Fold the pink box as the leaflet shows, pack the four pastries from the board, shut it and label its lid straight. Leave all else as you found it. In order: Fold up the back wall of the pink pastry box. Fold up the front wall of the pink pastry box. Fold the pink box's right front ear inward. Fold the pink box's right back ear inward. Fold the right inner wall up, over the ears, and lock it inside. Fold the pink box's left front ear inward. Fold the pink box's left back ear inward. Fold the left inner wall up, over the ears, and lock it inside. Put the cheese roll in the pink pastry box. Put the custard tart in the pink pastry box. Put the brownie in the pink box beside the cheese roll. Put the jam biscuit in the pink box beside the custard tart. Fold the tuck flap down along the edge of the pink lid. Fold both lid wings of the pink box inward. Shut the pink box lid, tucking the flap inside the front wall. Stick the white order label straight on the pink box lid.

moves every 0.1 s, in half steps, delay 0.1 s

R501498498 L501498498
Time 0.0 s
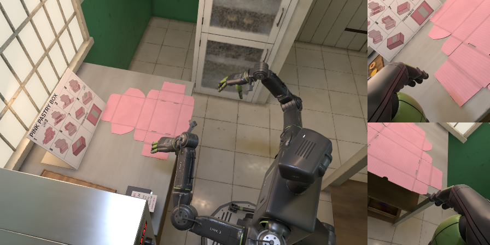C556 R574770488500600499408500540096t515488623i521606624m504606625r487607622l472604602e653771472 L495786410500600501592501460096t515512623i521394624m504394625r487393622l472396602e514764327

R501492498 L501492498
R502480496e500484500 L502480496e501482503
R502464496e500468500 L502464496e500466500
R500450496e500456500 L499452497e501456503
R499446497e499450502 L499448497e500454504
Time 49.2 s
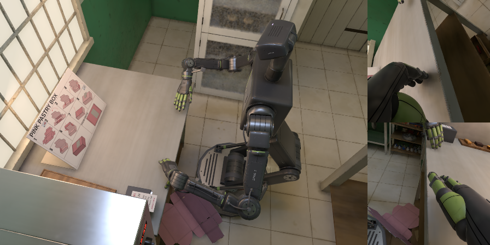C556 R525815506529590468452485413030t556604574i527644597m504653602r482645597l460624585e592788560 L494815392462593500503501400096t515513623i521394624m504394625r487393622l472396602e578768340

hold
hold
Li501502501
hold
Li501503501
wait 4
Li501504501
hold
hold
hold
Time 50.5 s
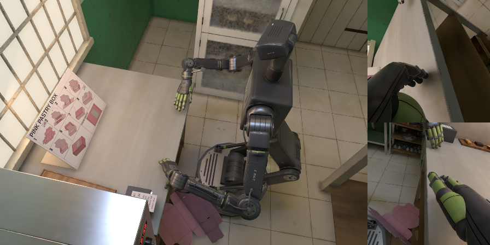C556 R525815506529590468452485413030t556604574i527644597m504653602r482645597l460624585e592788560 L494815393462593500503501400096t515513623i521394624m504394625r487393622l472396602e578768340

Li501505502
Li500507502
Li500508502
Li500509502
Li501510503
Li501511503
Li501511503
Li501511503
Li501511503
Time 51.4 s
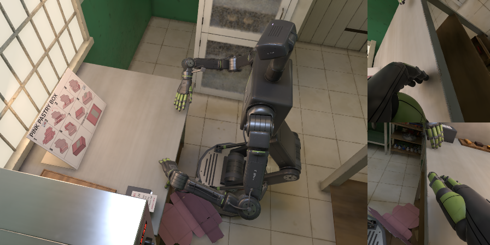C556 R525815507529590468452485413030t556604574i527644597m504653602r482645597l460624585e592788560 L494814393462593500503501400096t515513623i520398625m504394625r487393622l472396602e578768340

R500490500497502492500
R502476501490506479500
R500466504483510471500
R495464509482512469500
R492466512484510469500 Li502508501
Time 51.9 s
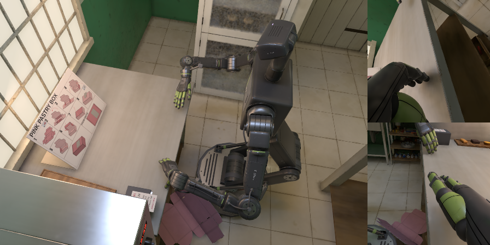C556 R526808507543579457444486418030t556604574i527644597m504653602r482645597l460624585e589787560 L494814393462593500503501400096t515513623i520400626m504394625r487393622l472396602e578768340

R490468515485508468500 Li502507501
R486468522483508467500
R479468532485510468500
R473470549489514470500 Li502508502
R468474571493516474500 Li502509502
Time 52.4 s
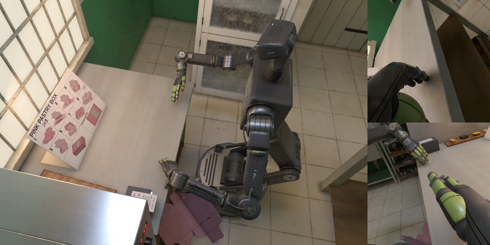C556 R521799515559556442433494426030t556604574i527644597m504653602r482645597l460624585e581783560 L494814393462593501503502400096t515513623i521399625m504394625r487393622l472396602e578768340

R485482587497518487500
R513496594504518506500
R527506574508512515500
R516502535 L504506497i501509502
hold
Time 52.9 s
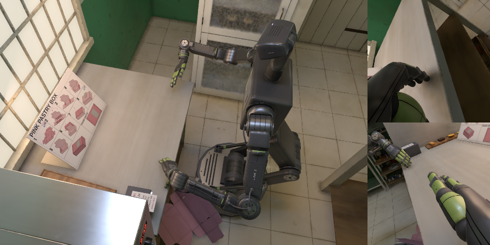C556 R522798534551557436424494435030t556604574i527644597m504653602r482645597l460624585e587779568 L494814393462593500503501400096t515513623i521401626m504394625r487393622l472396602e578768340

R499498497500500500500
hold
hold
R540494518505502489500 L506498496t500497501i500502501m500501500r500503500l500501501
R581488539510504480500 L509490496t500491502i500505501m500503500r500505500l500503502
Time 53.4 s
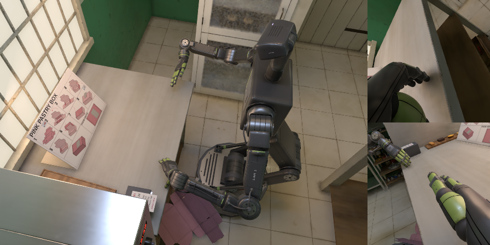C556 R525797535552557436424498435030t556604574i527644597m504653602r482645597l460624585e590779569 L494814393463593500503501400096t515512623i521401626m504394625r488394622l472396603e578768340

R599486548512504477500 L511482496t500478505i500510502m500506501r500505500
R597486547510504476500 L512476499t500472504i500514501m500509501r500505500l500504502
R595486548510504476500e580458541 L512478499t501466501i499517500m500511501
R595486548510504476500e583440544 L508478497t500510497i500493497m500502499r500504500l500503501
R594488545512504477500e580432541 L507478499i500488498m500501499r500504500l500501500
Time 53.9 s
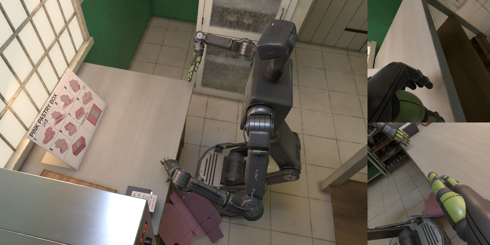C556 R552794549561551439423521440030t556604574i527644597m504653602r482645597l460624585e613769581 L496809392462593499502500400053t516480628i520417627m504405626r488401622l472402605e580765338

R594490545512502477500 L510478498t499522496i501490498m500502499r500505500l500504502
R596496544510502476500 L510478498t500505498r500504500
R595504542510504476500 L508480497t500497500i500502500m500501500r500505500l500505503
R595518539511504474500 L507480499t501481501i499510501m500506500
R595530535511502474500 L508480497t500495500i500503500m500502500r500505500l500505502
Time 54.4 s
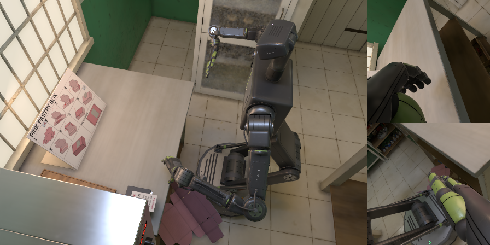C556 R578794561569542441428544447030t556604574i527644597m504653602r482645597l460624585e633751587 L499803392462593499502500400071t515495625i521410626m504408625r488409622l472408608e581763336

R591544528511502474500e549478491 L508480497t500485500i500508500m500505500l500502501
R589554523513504475500e541486490 L508478497t499502499i500502499m500505500r500505500l500503500
R586562521512504477500e537500485 L507480499l500503500
R584566520512502477500 L505482498m500503500l500502500
R582566519512502477500 L504488497t500502500
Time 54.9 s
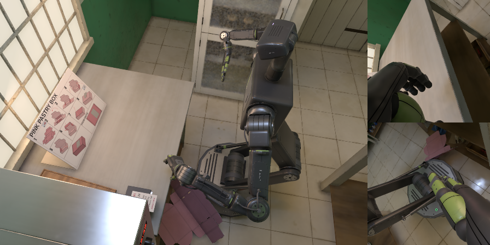C556 R603809567576531443439565455030t556604574i527644597m504653602r482645597l460624585e644749583 L501798391462593499502500400060t515490624i521416625m504415625r488415622l473416611e583761336

R583566517511504479500 Lm500501500
R583566517511504479500
R580564518512502477500
R580564518512502477500
R580566518511504479500
